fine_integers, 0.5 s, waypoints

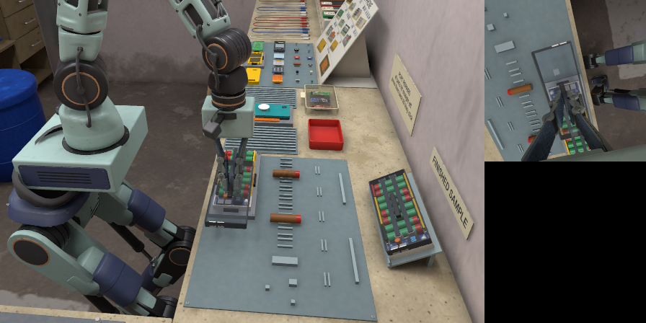R 354 -104 881, 0 -1 -100, -100 1 0, 9. Camera 439 -811 1421, -7 82 -57, 100 8 -1
35440,-10364,88091,22053,-22281,152,888

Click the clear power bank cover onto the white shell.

35662,-2125,87802,22092,-22321,62,0
